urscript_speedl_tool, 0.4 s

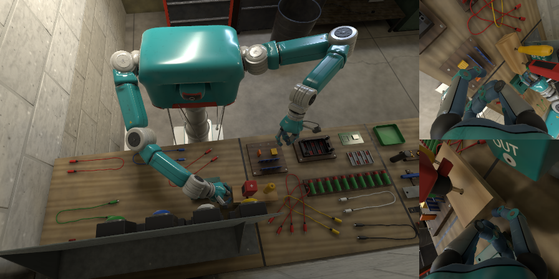R 97 954 171, 68 73 -2, -73 68 2, 0, tips 0 22 80, 15 0 123, 0 -7 99, -15 0 123. L 313 797 351, -6 89 -44, 22 -42 -88, 0, tips 0 -22 80, 15 0 123, 0 8 98, -15 0 123. Base. Camera 1860, 1 91 42, 100 -1 0

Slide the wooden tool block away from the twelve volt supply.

speedl(in_tool([-0.003, -0.018, 0.016, 0.00, 0.00, 0.00]), a=5) # right
rq_move(255) # right
set_thumb([0.000, 0.000, 0.000]) # right
set_index([0.000, 0.000, 0.000]) # right
set_middle([0.000, 0.000, 0.000]) # right
set_ring([-0.002, 0.000, 0.004]) # right
speedl(in_tool([0.000, 0.000, 0.000, 0.00, 0.00, 0.00]), a=5) # left
rq_move(255) # left
set_thumb([0.000, 0.000, 0.000]) # left
set_index([0.000, 0.000, 0.000]) # left
set_middle([0.000, 0.000, 0.000]) # left
set_ring([0.000, 0.000, 0.000]) # left
set_base([0.000, 0.000, 0.000])
